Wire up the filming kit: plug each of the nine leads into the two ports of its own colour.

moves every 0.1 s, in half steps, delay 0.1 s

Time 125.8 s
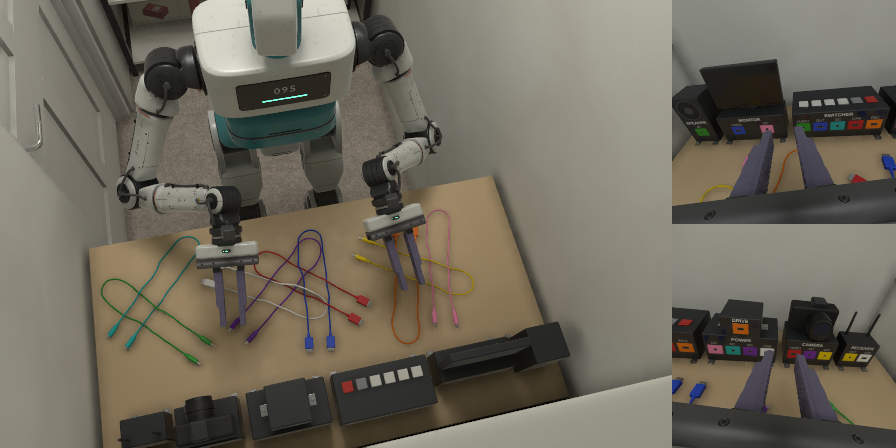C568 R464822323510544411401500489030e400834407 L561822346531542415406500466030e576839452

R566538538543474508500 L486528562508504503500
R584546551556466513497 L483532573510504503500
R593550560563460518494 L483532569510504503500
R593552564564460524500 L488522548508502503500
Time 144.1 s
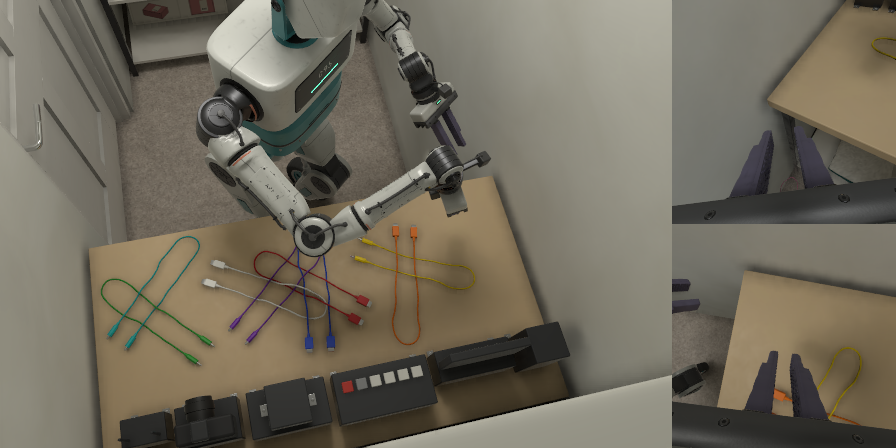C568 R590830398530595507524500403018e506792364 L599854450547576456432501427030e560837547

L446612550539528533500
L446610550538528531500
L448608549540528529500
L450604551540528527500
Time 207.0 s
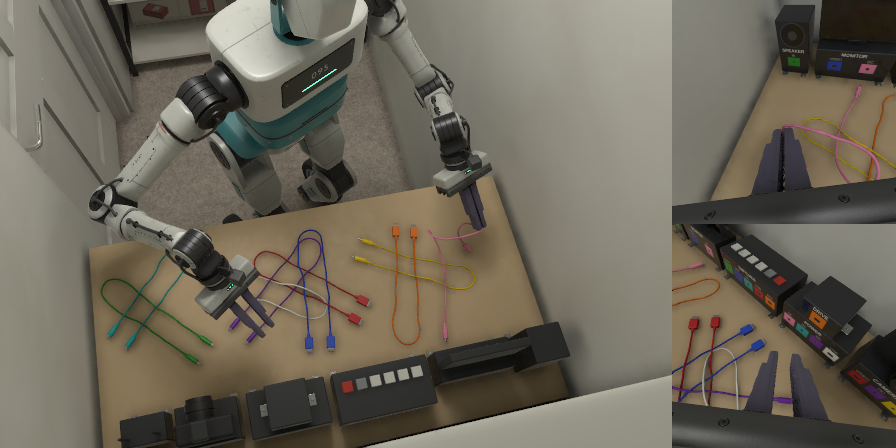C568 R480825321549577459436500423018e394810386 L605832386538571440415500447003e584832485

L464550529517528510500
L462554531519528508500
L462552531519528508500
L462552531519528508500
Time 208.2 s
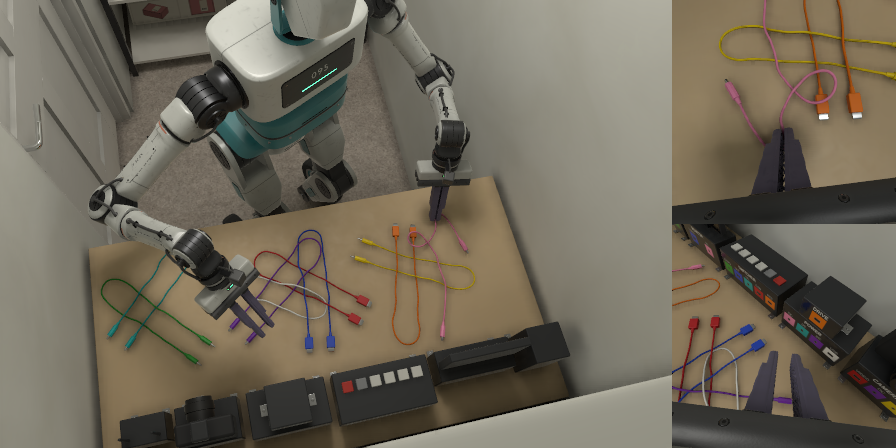C568 R480825321549577459436500423018e394810386 L585858402501591459400500496003e586833495

hold
hold
hold
L500500500500500500515
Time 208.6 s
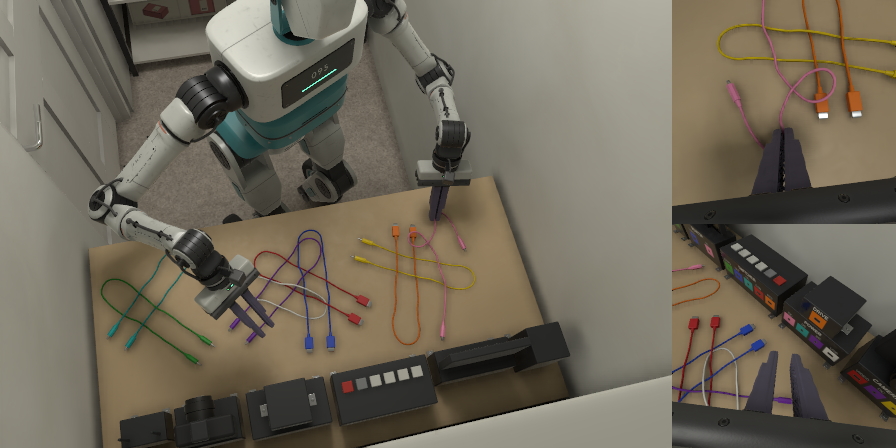C568 R480825321549577459436500423018e394810386 L585858402501591459400500496003e586833495

hold
hold
hold
hold
hold
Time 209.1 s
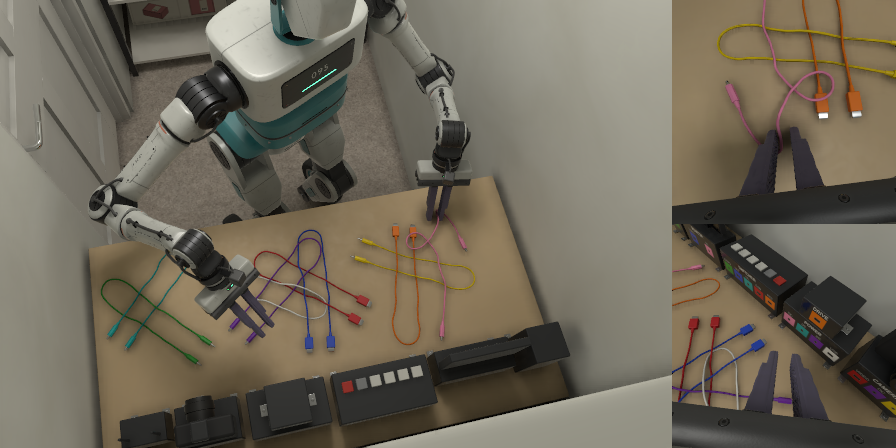C568 R480825321549577459436500423018e394810386 L585858403501591459400500496018e586833495

R501502504500500498500 L500494500
R501504510497498494500 L500482502
R506508527490492489500 L499460506
R509514551483486478500 L500434512e526472484
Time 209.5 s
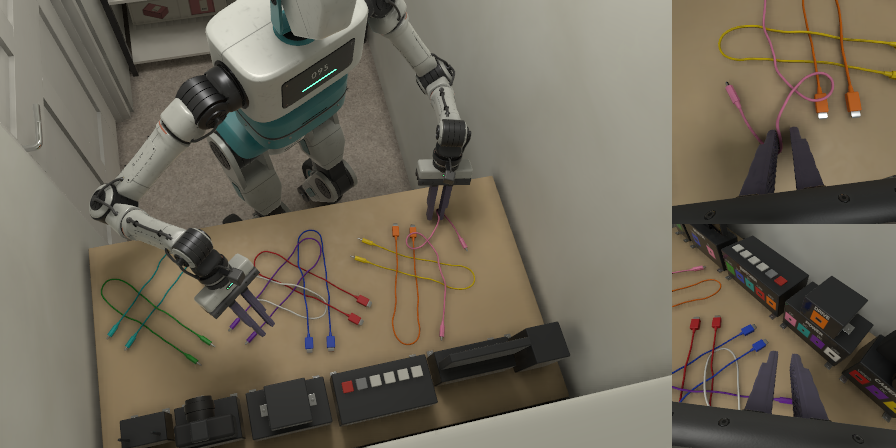C568 R481825322552574458437500423018e394816391 L585856403501591459400500496018e587832494

R509520567480482472500 L500432514e539460489
R508520572478482471500 L499452510e533464494
R506514560482486474500 L499476506e518478498
R503508536490492483500 L500490502
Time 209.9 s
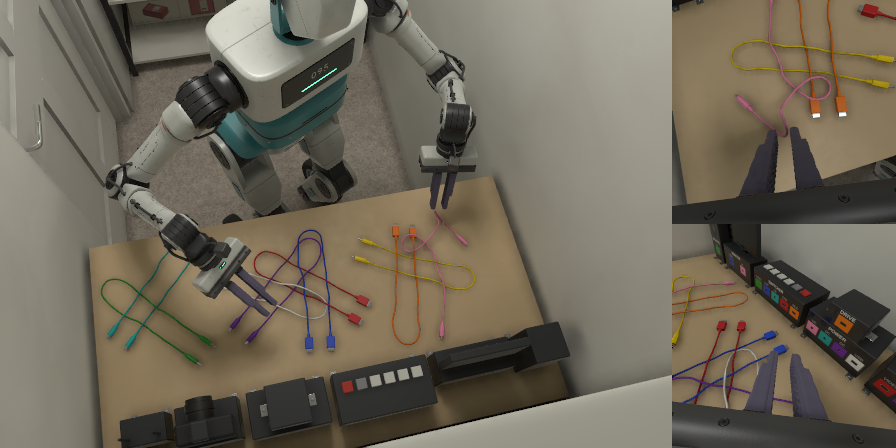C568 R482829337571555456447500415018e395833419 L585843405502591459400500496018e594826493

R502504516495496493500
hold
hold
hold
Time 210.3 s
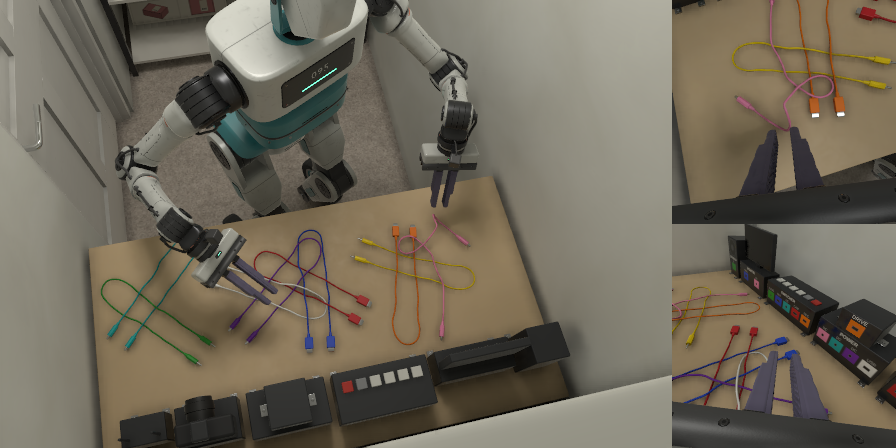C568 R483830340575550456449500414018e396834424 L585843405501591459400500496018e594825493

B500500497
B500500488
B500500475
R498500500 L498500498 B500500463
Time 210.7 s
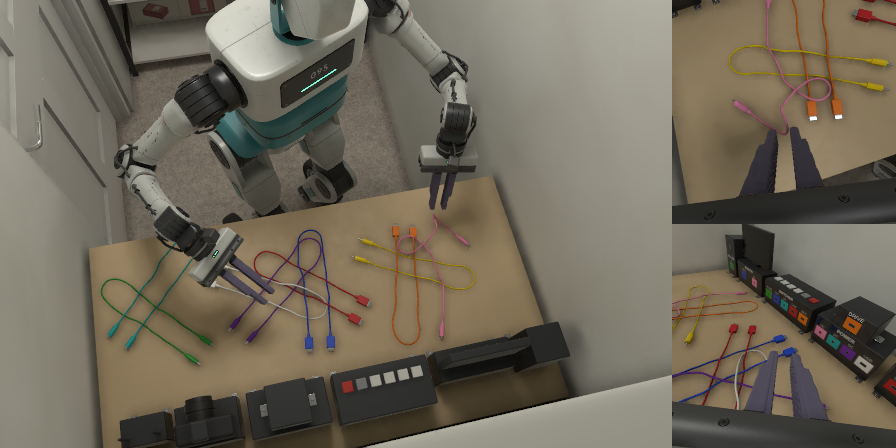C568 R477830340573550453446500416018e394834427 L582843402500591459400500500018e594825489

B500500452
B500500442
R498502500 B500500434
B500500429
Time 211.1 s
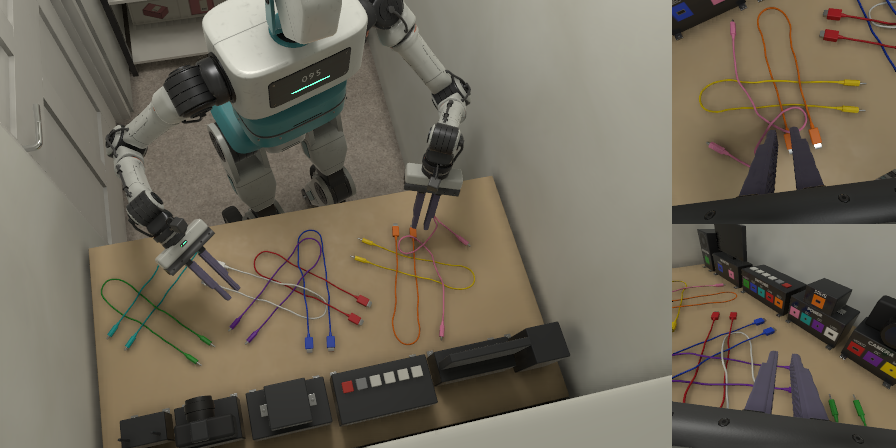C568 R453830343564550442433500426018e386834443 L567843386493591460401500517018e594825469

L498500498 B500500426
B500500425
R500500500 L500500500 B500500427
B500500431
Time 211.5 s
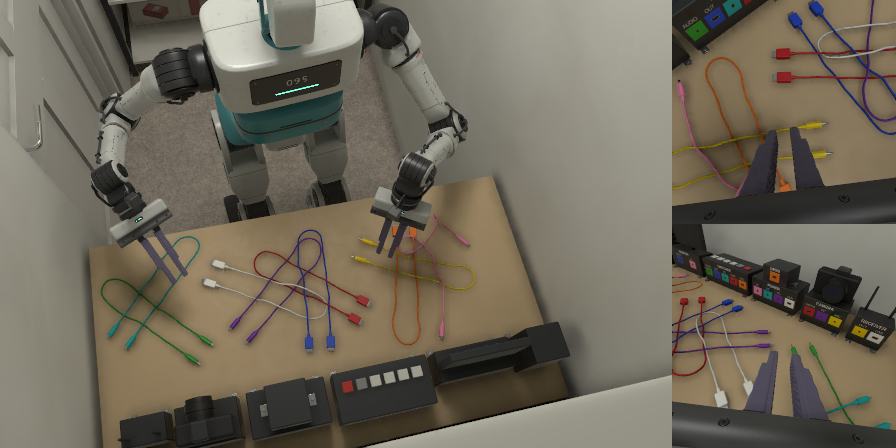C568 R423830354549550429418500443018e381834466 L543843369484591463408500539018e588825444

B500500437
B500500445
B500500455
R502500500 B500500467
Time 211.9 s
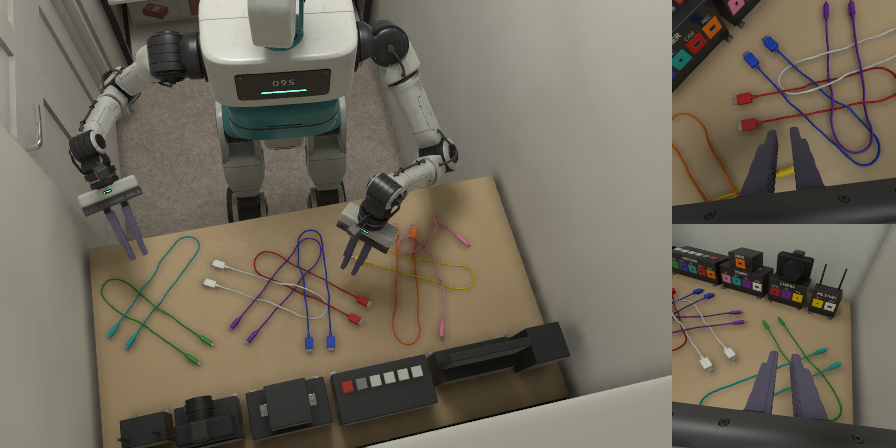C568 R402830366536550421409500458018e380834484 L524843360478592466416500554018e581825427

L502500502 B500500479
R502500498
R502500498 L504500499
L502500500
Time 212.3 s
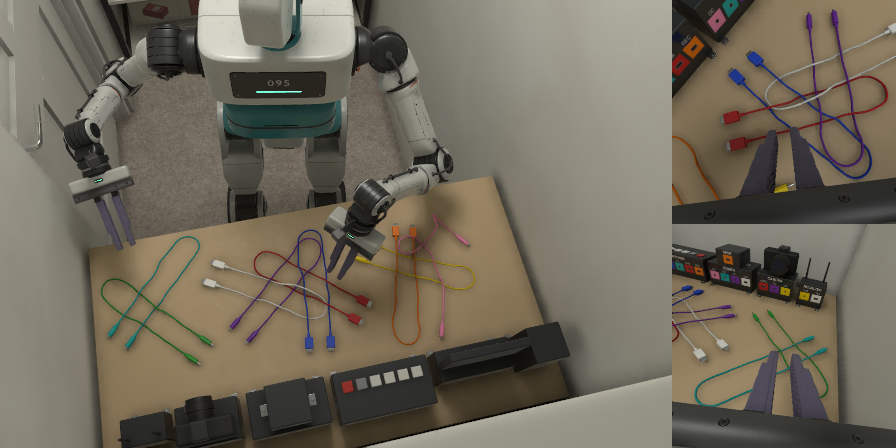C568 R399830369533550420408500462018e380834488 L520843359477591467418500557018e579825424

hold
hold
hold
L507500495500498500500
L521500489500496500500e522484499
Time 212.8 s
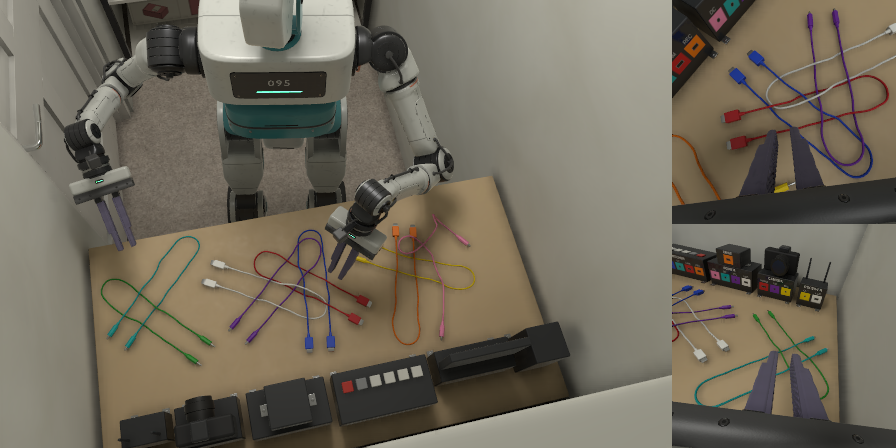C568 R399830369533550420408500462018e380834488 L520843359477591467417500556018e579825424

L549500473502490498500e538470499
L577498457504484497500
L600498444504480499500
L613498439504476497500
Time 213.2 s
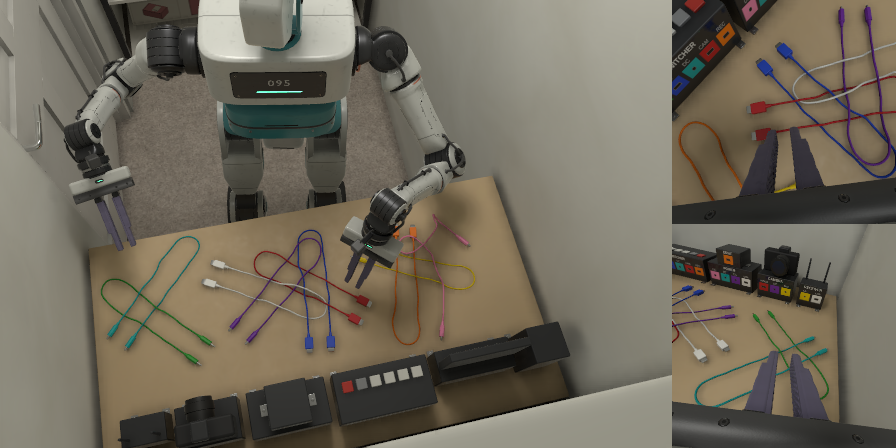C568 R399830369533550420408500462018e380834488 L536843350481592467412499547018e587819424

L619498436504474497500
L617498436506474497500
L617498436506476497500
L615496436503476496500
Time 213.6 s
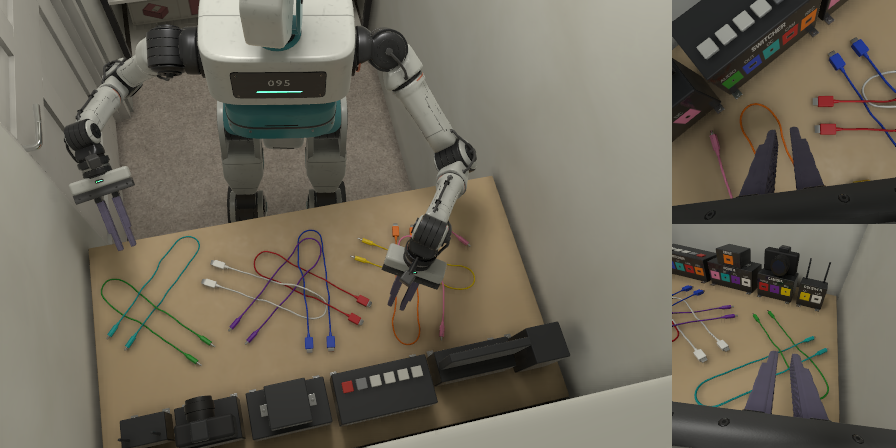C568 R399830369533550420408500462018e380834488 L561842337489594468405499530018e591813422

L605498442503476496500
L588498452502480498500
L558500468502488498500
L530500482500494498500
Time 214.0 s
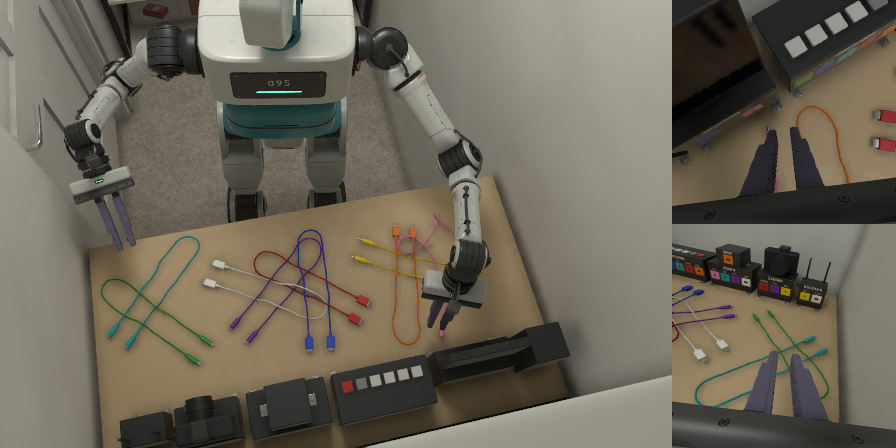C568 R399830369533550420408500462018e380834488 L581842327494595470401499516018e590806417

L509500493
hold
hold
hold
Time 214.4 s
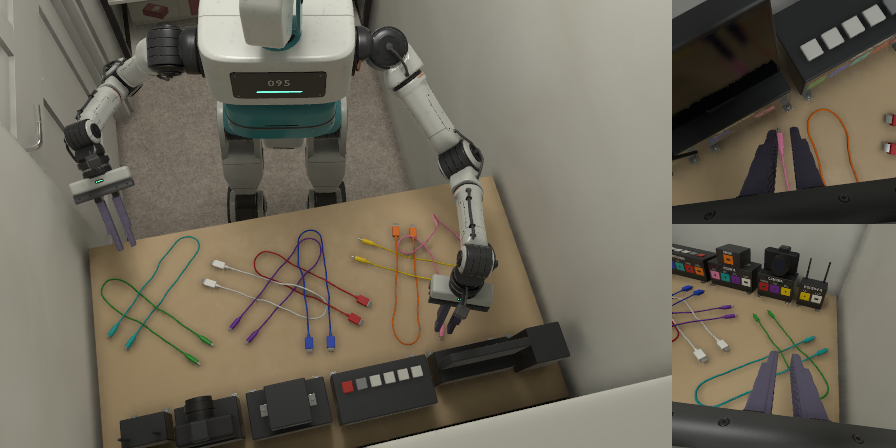C568 R399830369533550420408500462018e380834488 L582842326495595469401500515018e590805416

L509506505500498498500
L518516512
L515536510
L509556505
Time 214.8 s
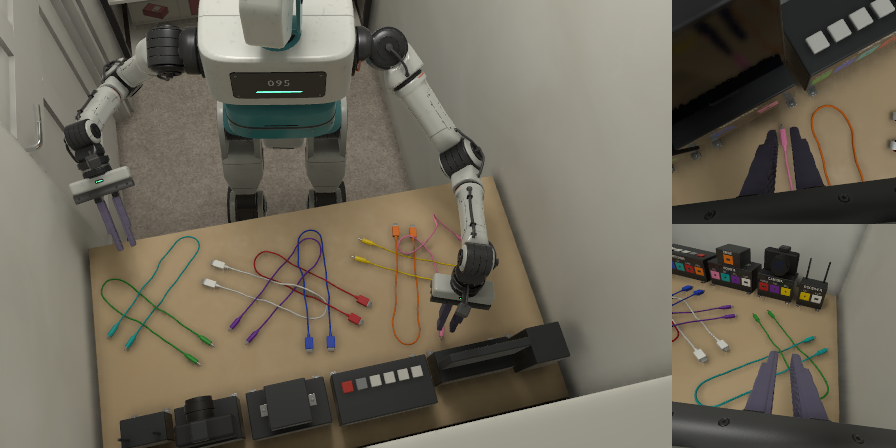C568 R399830369533550420408500462018e380834488 L584846327496595469401500514018e592807419

L504564503
L502560502
L502544500
L500524500
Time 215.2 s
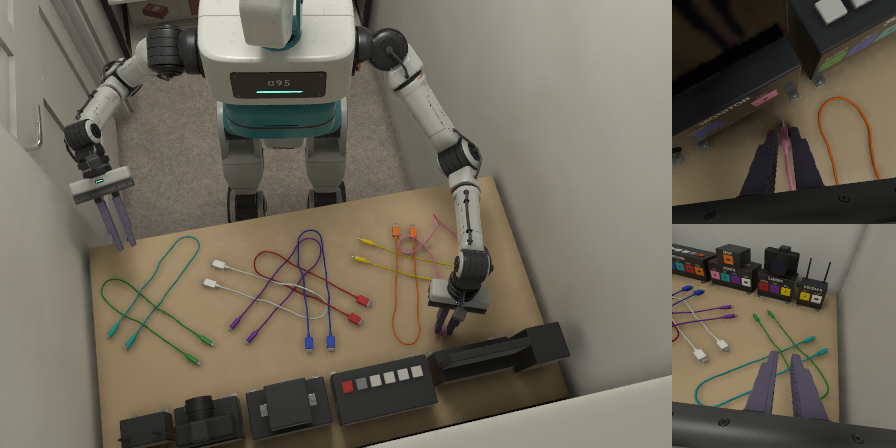C568 R399830369533550420408500462018e380834488 L585858328496595469401500514018e591812421

L500508500
hold
hold
L500502500502498500482
hold
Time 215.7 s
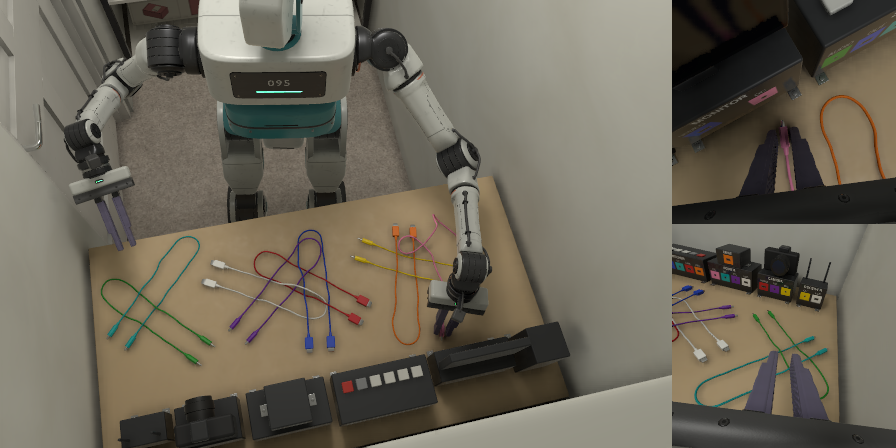C568 R399830369533550420408500462018e380834488 L585859328496595469401500514018e591812421

L498502500500500500500
hold
hold
hold
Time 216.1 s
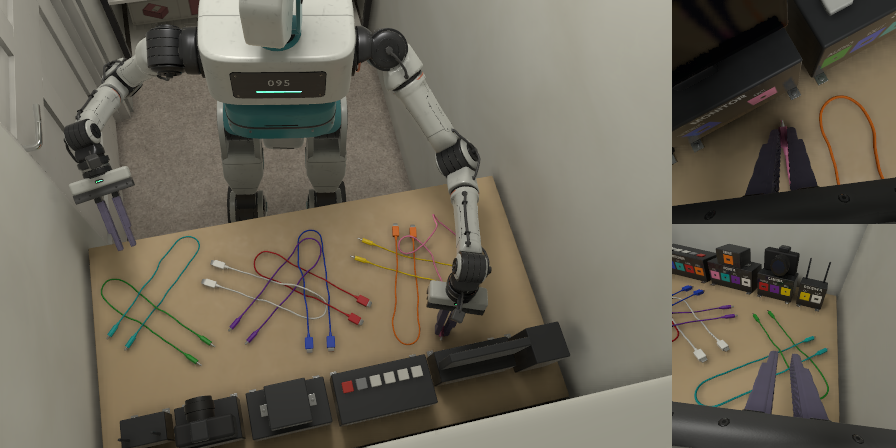C568 R399830369533550420408500462018e380834488 L585859328496595470401500514011e591812421

L502490502
L503474506
L501446508500498500500
L498430512500494500500
L491440507502480500500
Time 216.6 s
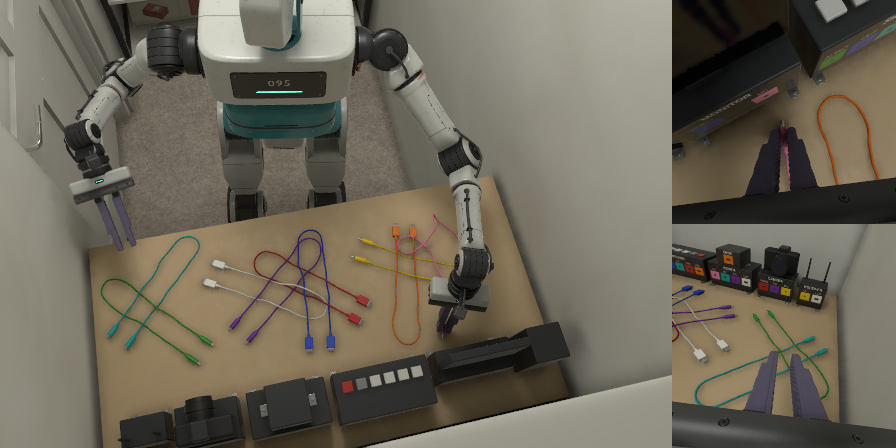C568 R399830369533550420408500462018e380834488 L585851329497595469401501513011e593809421

L486466498502464500500
L482502486502458500500
L485530478502462500500
L494532471500478500500
